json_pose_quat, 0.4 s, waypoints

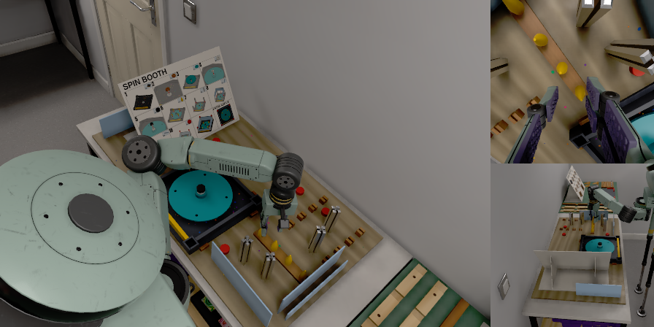R 605 27 117, -1 1 -100, -82 57 1, 36. Base. Camera 108 -318 1023, 48 47 -74, 77 -63 9
{"arm": {"position": [0.605, 0.027, 0.117], "rotation": [0.001, 0.464, -0.886, -0.005], "gripper": 0.036}, "base": [0.000, 0.000, 0.000]}

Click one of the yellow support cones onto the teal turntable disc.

{"arm": {"position": [0.611, 0.001, 0.100], "rotation": [0.001, 0.505, -0.863, -0.002]}}
